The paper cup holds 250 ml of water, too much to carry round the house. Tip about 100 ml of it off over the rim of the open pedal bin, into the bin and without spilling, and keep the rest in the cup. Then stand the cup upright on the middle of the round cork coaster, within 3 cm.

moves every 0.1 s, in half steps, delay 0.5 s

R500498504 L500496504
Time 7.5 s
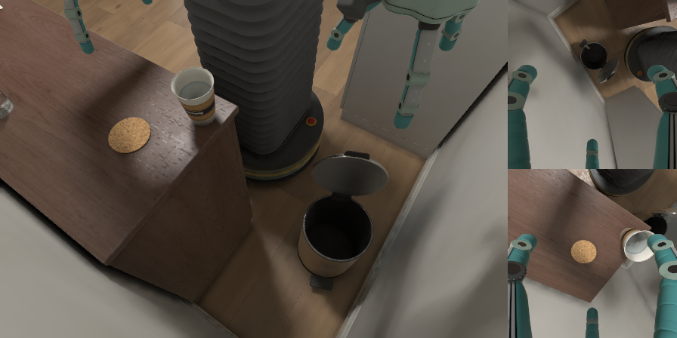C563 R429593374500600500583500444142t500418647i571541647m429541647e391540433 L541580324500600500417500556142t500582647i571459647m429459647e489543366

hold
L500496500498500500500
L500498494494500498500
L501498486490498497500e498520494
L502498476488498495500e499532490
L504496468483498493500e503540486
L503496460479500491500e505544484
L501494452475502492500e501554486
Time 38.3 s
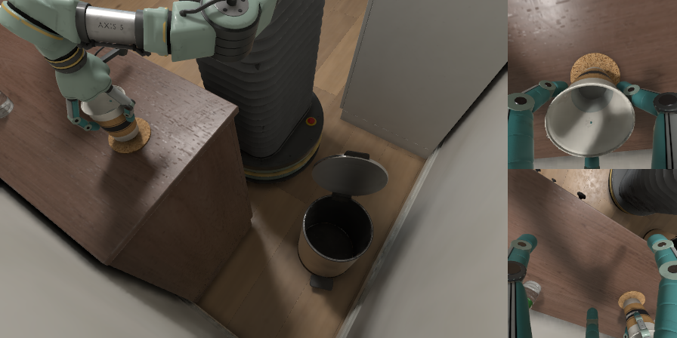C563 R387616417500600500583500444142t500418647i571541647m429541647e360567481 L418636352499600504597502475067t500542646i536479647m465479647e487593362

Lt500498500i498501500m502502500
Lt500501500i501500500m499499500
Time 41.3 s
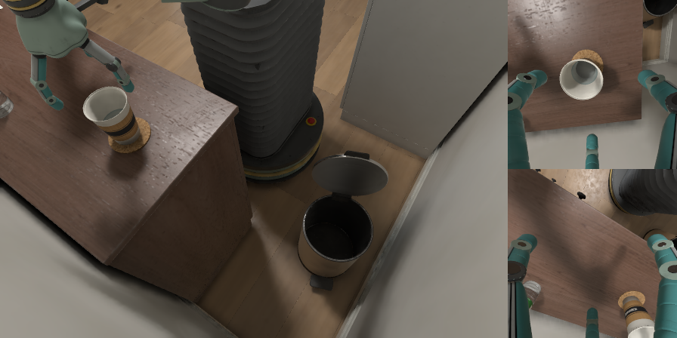C563 R387616417500600500583500444142t500418647i571541647m429541647e360567481 L424607349499600504597502475124t500570647i561465647m439465647e488571365

hold
hold
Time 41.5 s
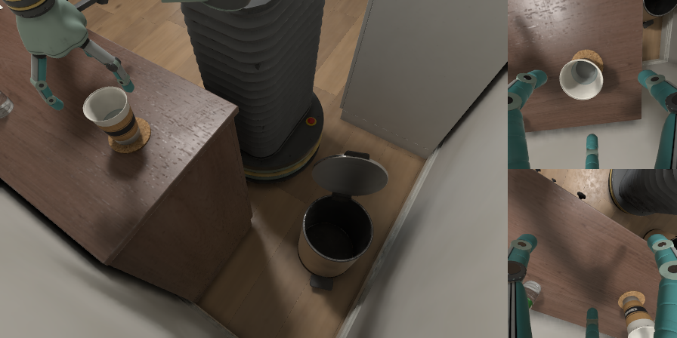C563 R387616417500600500583500444142t500418647i571541647m429541647e360567481 L424607349499600504597502475124t500570647i561465647m439465647e488571366

hold
hold
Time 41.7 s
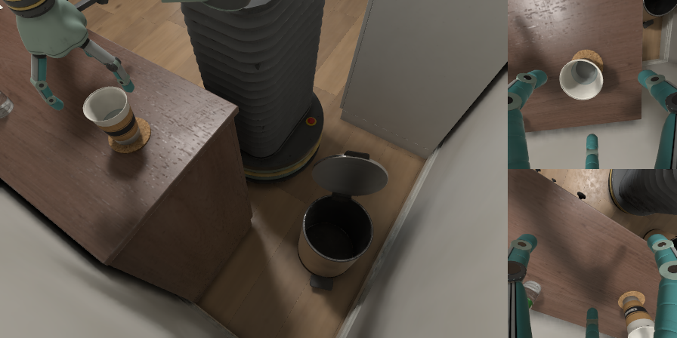C563 R387616417500600500583500444142t500418647i571541647m429541647e360567481 L424607349499600504597502475124t500570647i561465647m439465647e488571365

hold
hold
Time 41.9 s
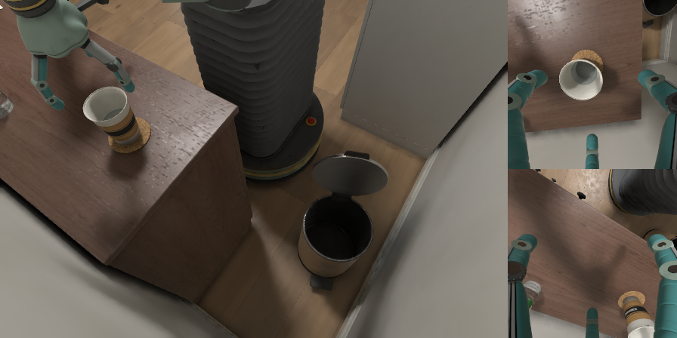C563 R387616417500600500583500444142t500418647i571541647m429541647e360567481 L424607349499600504597502475124t500570647i561465647m439465647e489571365

hold
hold
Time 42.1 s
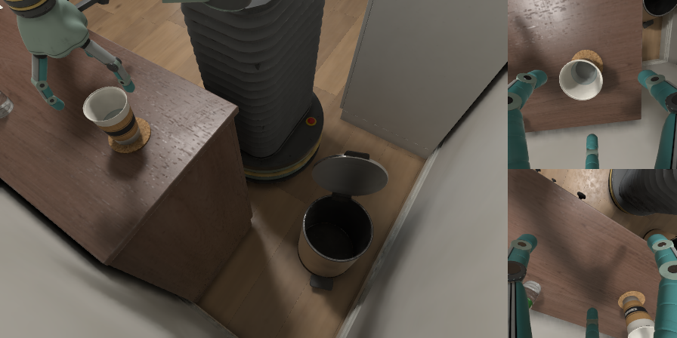C563 R387616417500600500583500444142t500418647i571541647m429541647e360567481 L424607349499600504597502475124t500570647i561465647m439465647e489571365

hold
hold
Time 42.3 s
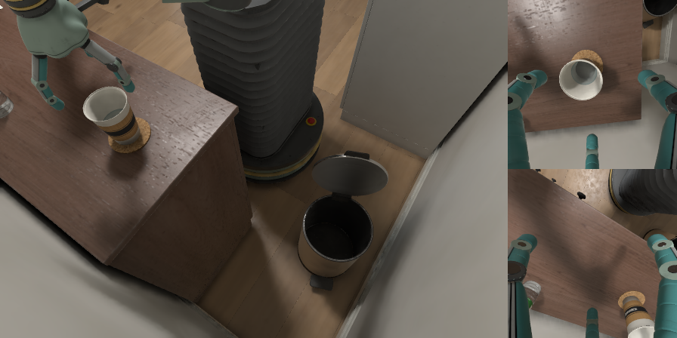C563 R387616417500600500583500444142t500418647i571541647m429541647e360567481 L424607349499600504597502475124t500570647i561465647m439465647e489571365

hold
hold
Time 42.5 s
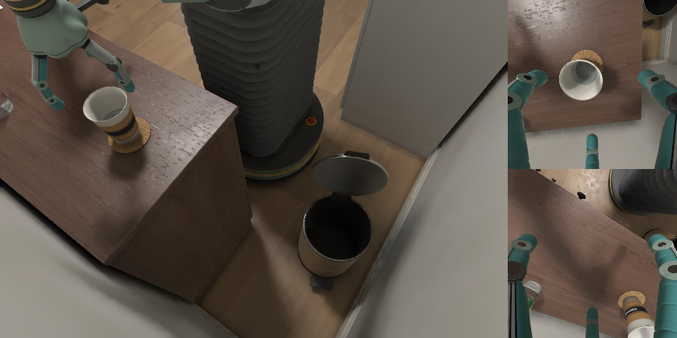C563 R387616417500600500583500444142t500418647i571541647m429541647e360567481 L424607349499600504597502475124t500570647i561465647m439465647e489571365

hold
hold
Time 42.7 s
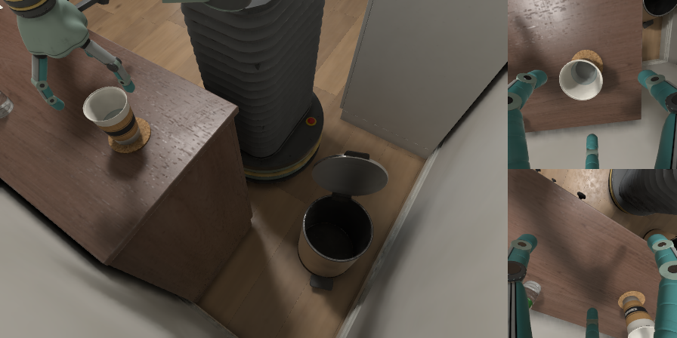C563 R387616417500600500583500444142t500418647i571541647m429541647e360567481 L424607349499600504597502475124t500570647i561465647m439465647e489571365

hold
hold
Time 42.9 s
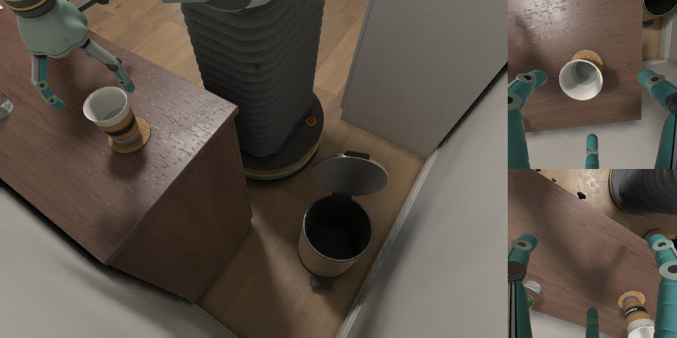C563 R387616417500600500583500444142t500418647i571541647m429541647e360567481 L424607349499600504597502475124t500570647i561465647m439465647e489571365

hold
hold
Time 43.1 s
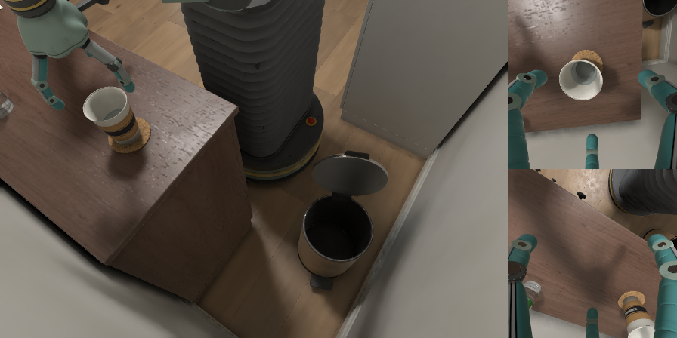C563 R387616417500600500583500444142t500418647i571541647m429541647e360567481 L424607349499600504597502475124t500570647i561465647m439465647e489571365

done
